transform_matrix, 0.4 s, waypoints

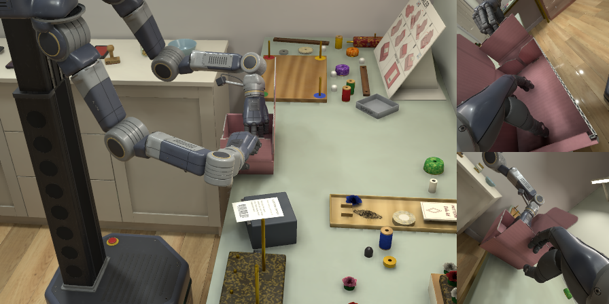R 520 -189 101, 25 55 -80, 0 82 57, 34, tips 15 24 124, 25 75 126, 7 71 126, -10 40 66, -21 39 60. L 506 28 16, 1 -2 -100, -12 99 -2, 91, tips 16 5 125, 24 -99 125, 6 -102 125, -10 -40 66, -21 -39 60. Base. Camera 701 -1520 978, -14 83 -54, 99 14 -4
right matrix: -0.969 0.001 0.249 0.520 0.142 0.824 0.549 -0.189 -0.205 0.567 -0.798 0.101; gripper: 0.034; thumb: 0.015 0.024 0.124; index: 0.025 0.075 0.126; middle: 0.007 0.071 0.126; ring: -0.010 0.040 0.066; little: -0.021 0.039 0.060
left matrix: -0.993 -0.122 0.005 0.506 -0.122 0.992 -0.019 0.028 -0.003 -0.019 -1.000 0.016; gripper: 0.091; thumb: 0.016 0.005 0.125; index: 0.024 -0.099 0.125; middle: 0.006 -0.102 0.125; ring: -0.010 -0.040 0.066; little: -0.021 -0.039 0.060
base: 0.000 0.000 0.000

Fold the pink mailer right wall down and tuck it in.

right matrix: -0.965 -0.001 0.262 0.517 0.174 0.746 0.643 -0.125 -0.196 0.666 -0.720 0.090; gripper: 0.030; index: 0.024 0.068 0.125; middle: 0.006 0.070 0.126
left matrix: -0.993 -0.116 -0.009 0.503 -0.116 0.993 0.000 0.029 0.009 0.001 -1.000 0.005; gripper: 0.076; thumb: 0.016 -0.006 0.127; index: 0.024 -0.093 0.127; middle: 0.007 -0.094 0.126; ring: -0.010 -0.040 0.063; little: -0.020 -0.039 0.057
